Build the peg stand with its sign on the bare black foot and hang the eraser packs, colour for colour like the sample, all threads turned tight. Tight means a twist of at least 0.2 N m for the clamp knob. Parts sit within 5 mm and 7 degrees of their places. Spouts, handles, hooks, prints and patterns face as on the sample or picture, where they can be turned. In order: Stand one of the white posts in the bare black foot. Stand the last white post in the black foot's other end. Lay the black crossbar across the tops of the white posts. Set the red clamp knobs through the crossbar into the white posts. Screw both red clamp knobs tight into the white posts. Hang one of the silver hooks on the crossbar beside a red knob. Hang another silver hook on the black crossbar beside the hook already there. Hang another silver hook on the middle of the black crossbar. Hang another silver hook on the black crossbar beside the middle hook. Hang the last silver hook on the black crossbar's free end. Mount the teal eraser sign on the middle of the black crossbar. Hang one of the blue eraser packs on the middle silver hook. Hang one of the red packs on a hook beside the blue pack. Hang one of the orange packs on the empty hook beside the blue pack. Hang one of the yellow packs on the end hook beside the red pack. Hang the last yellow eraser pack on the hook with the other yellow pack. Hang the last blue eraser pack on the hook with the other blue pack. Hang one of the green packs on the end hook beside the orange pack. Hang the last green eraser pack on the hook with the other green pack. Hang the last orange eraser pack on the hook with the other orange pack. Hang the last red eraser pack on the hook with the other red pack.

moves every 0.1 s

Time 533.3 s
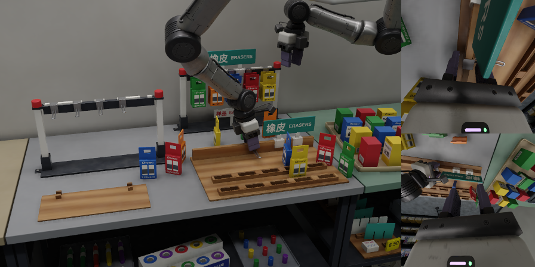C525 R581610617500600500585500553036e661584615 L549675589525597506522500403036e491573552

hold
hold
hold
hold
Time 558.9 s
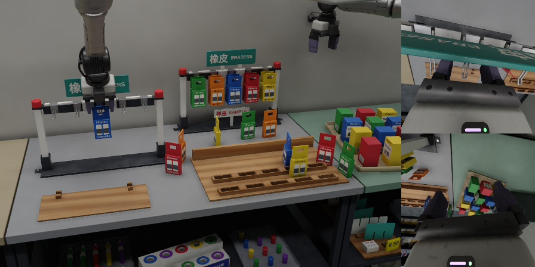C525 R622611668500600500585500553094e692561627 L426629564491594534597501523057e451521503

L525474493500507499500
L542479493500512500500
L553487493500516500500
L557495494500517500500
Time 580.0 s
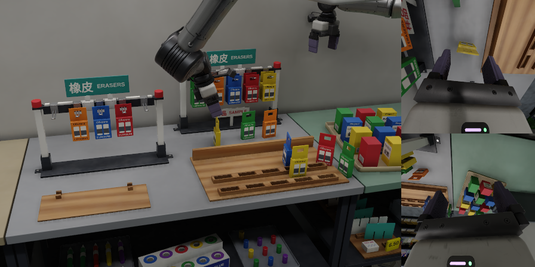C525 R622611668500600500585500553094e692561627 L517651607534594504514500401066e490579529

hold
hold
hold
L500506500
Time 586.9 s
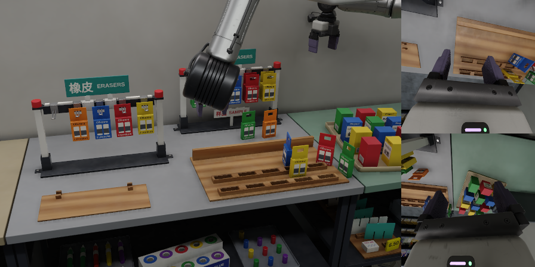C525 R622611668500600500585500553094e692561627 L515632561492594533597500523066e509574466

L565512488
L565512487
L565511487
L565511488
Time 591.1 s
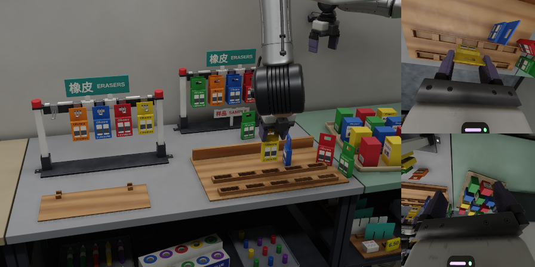C525 R622611668500600500585500553094e692561627 L554646549492594533597500523052e543576459

L446492501
L445492501
L445492501
L446491502
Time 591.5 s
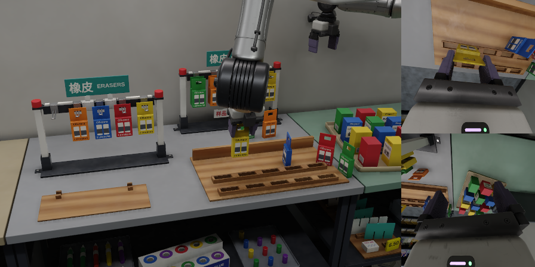C525 R622611668500600500585500553094e692561627 L531642550492594533597500523052e524573458

L446492501
L445492501e453484503
L445492501e454482504
L445492502e457480505
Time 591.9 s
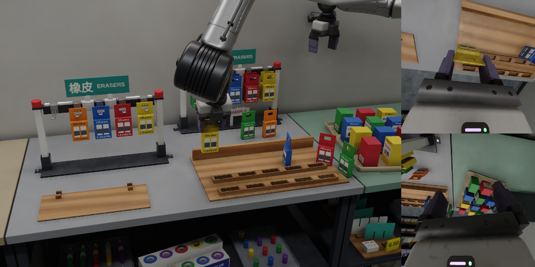C525 R622611668500600500585500553094e692561627 L508639550492594533597500523052e505567459

L446492501
L446492501
L446492501
L446491502
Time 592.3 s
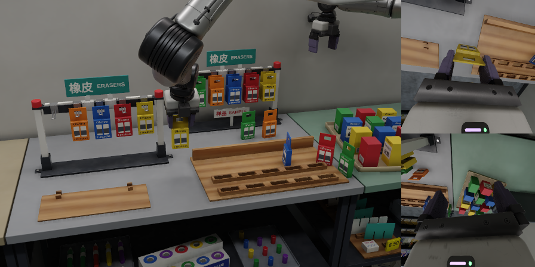C525 R622611668500600500585500553094e692561627 L485636551492594533597500523052e489557462

L446491503
L450493508
L457494513
L472496516
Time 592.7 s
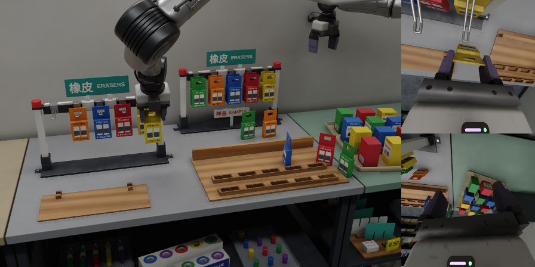C525 R622611668500600500585500553094e692561627 L465633555492594533597500523052e477549468

L486498515
L496500509
hold
hold
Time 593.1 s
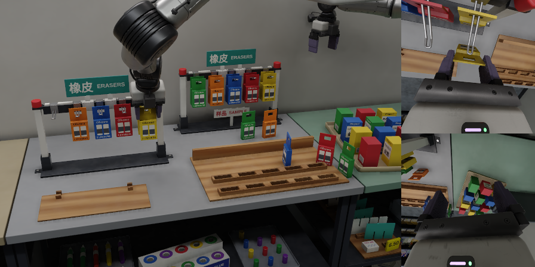C525 R622611668500600500585500553094e692561627 L463632558492594533597500523052e476551471

hold
L499501504500499500500
L498503509
L498503512
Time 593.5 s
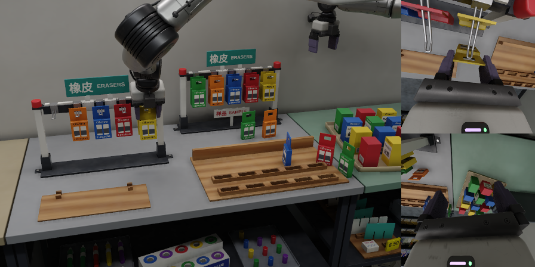C525 R622611668500600500585500553094e692561627 L463633560492594533597500524052e476552472

L497503513
L496503513
L497504513
L498504511
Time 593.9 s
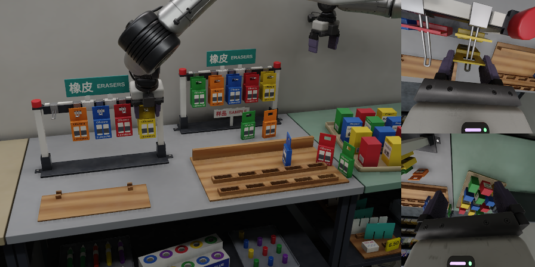C525 R622611668500600500585500553094e692561627 L461635566492594533597500524052e477557477

L498504508
hold
L500501502
L500500500
hold
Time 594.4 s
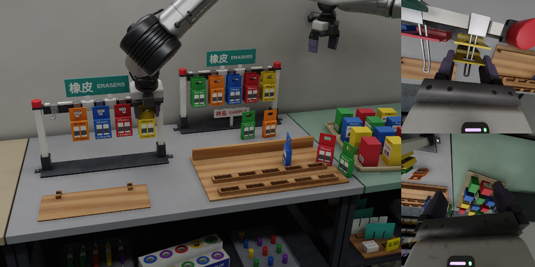C525 R622611668500600500585500553094e692561627 L461636568492594533597500524052e477559479

L500500500499500500510
L500500500499500500505
hold
hold
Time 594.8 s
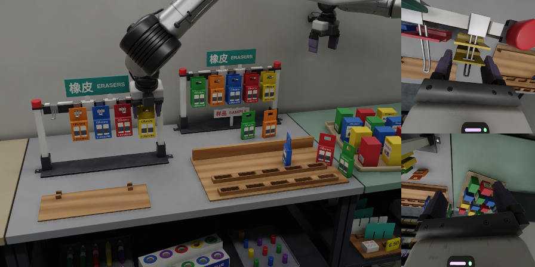C525 R622611668500600500585500553094e692561627 L461636568492594532597500524062e477559479

L500499500
L500492499
L501484497
L504477496500501500500
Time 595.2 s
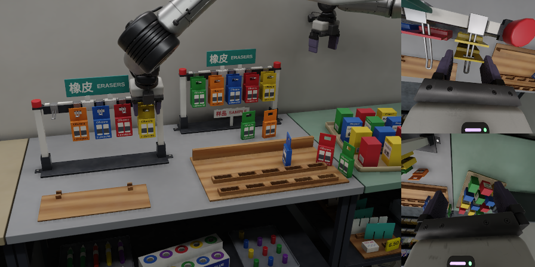C525 R622611668500600500585500553094e692561627 L461632567492594532597500524057e476556478

L511474496500504500509
L530483498500513500500
L549494500501522500500
L563505502500528500500
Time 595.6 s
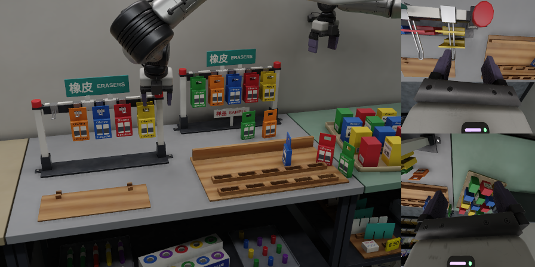C525 R622611668500600500585500553094e692561627 L473625566497594534600501506066e473551475

L567510503500530500500
L568512504500531499500
L569513503500531499500
L568513504500531500500
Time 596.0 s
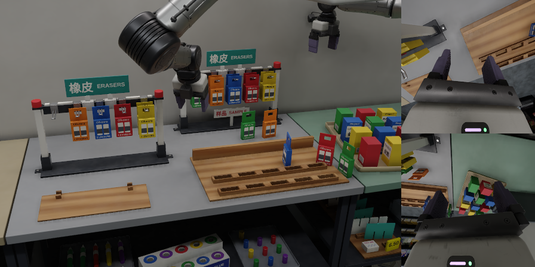C525 R622611668500600500585500553094e692561628 L502630567512594532593501462066e477559478

L568513503500531500500
L568512503500531499500
L567512502500531499500
L567512502500531500500
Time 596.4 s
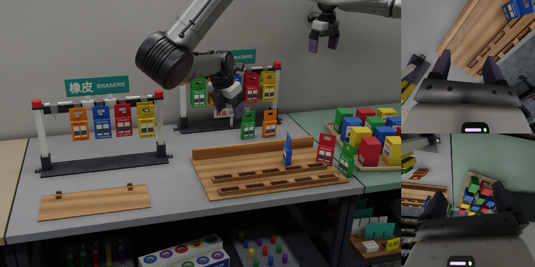C525 R622611668500600500585500553094e692561627 L531635568525594523566500425066e484570487

L567513502500530500500
L567513502499530499500
L565513502499530499500e531527534
L558516502500527500500
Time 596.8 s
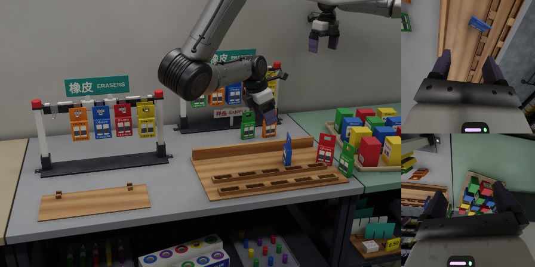C525 R622611668500600500585500553094e692561627 L559641569533594509527500404066e496583501

L548519501500522500500
L530519501500514500500
L514517500500507500500
L503510499
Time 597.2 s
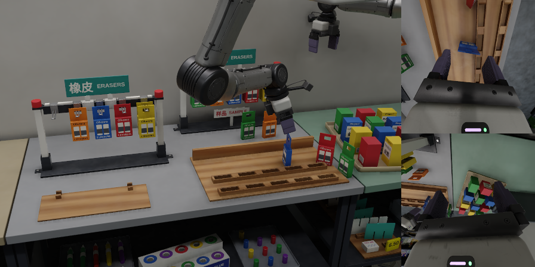C525 R622611668500600500585500553094e692561627 L573649570534594502504500400066e505588509

hold
L500500500
hold
L500501500
L500506500
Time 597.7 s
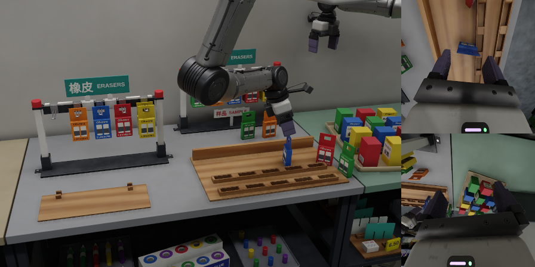C525 R622611668500600500585500553094e692561627 L573650570534594501504500400066e505588509

L501513500
L501518500
L500520500
L499519500
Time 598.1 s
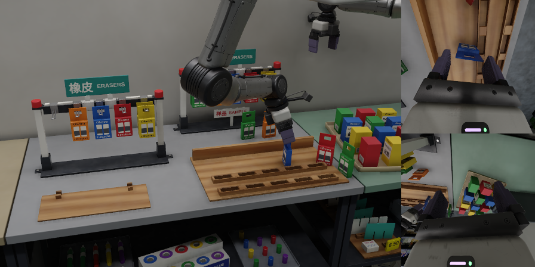C525 R622611668500600500585500553094e692561627 L574658570534594501504500400066e507589510

L500515500500499500483
L500509500
L500503500
hold
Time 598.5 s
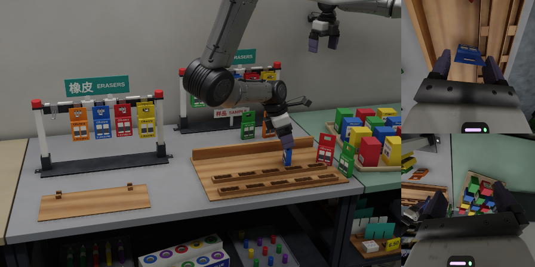C525 R622611668500600500585500553094e692561627 L574661570534594502505500400062e508590510

hold
hold
L500498500
L500492500
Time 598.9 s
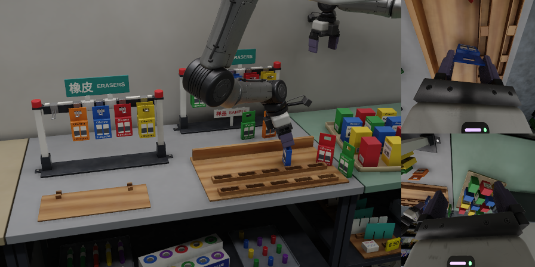C525 R622611668500600500585500553094e692561627 L574660569534594502505500400052e508590510

L498484500500500500495
L492477499500497500500
L482474497500494500500
L463478493500487500500
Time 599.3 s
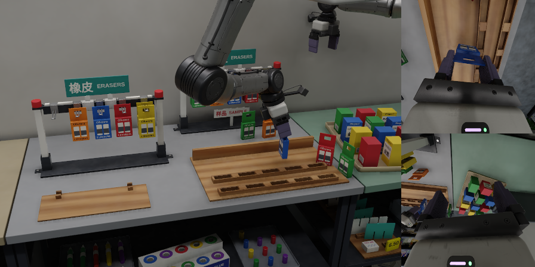C525 R622611668500600500585500553094e692561627 L570652569534594503509500400052e503587507

L446484490500481499500
L437489488500477499500
L434491488500476500500
L434492488500476500500
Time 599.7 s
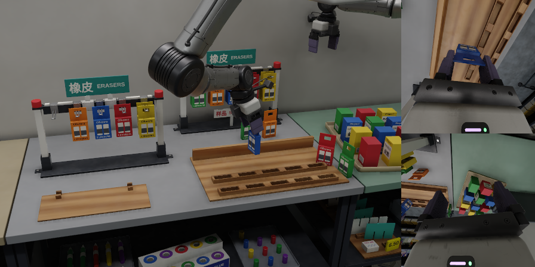C525 R622611668500600500585500553094e692561627 L542646564531594515543500410052e489576493

L433492488500477500500
L434492488500477500500e477467472
L434492488500476501500
L433493488500476501500
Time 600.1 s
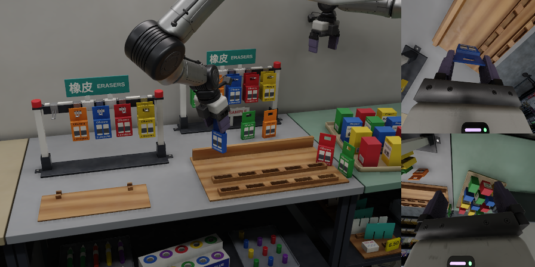C525 R622611668500600500585500553094e692561627 L514642559524594524572500430052e479562481

L432492488500476500500
L433492488500476500500
L433492487500476500500
L434492488500477500500
